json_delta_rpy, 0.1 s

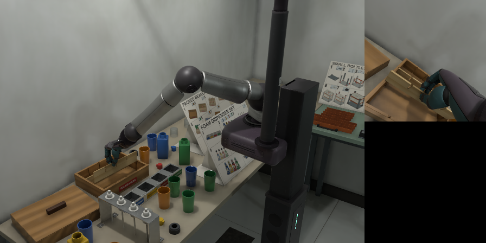R 560 398 118, 10 1 -99, 99 1 10, 0, tips 15 40 124, 24 53 125, 6 54 125, -10 43 56, -21 40 52. Base. Camera -637 1313 1026, 59 -69 -43, -76 -65 0

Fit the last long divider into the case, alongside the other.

{"arm": {"position": {"x": 1.0, "y": -0.5, "z": -0.5}}}
